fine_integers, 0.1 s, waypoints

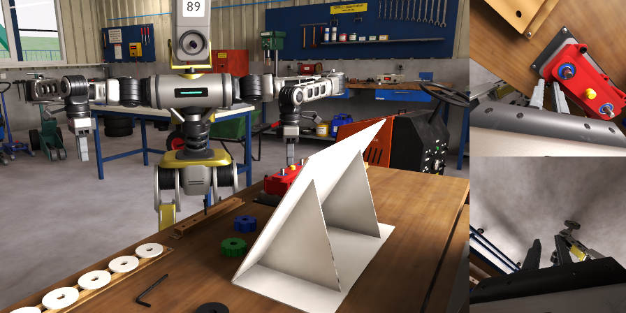R 330 -330 132, 1 0 -100, -89 -45 -1, 28. L 311 312 83, 0 0 -100, 98 -20 0, 15. Base. Camera 1502 28 412, -96 8 -25, 9 100 -2
32996,-32977,13185,-26727,16385,-45,2780,31055,31166,8308,-24322,-19800,5,1544,0,0,0

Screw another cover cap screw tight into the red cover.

33011,-33013,13155,-26807,16258,-37,2780,31041,31186,8320,-16147,-26939,-66,1544,59,-9,-2
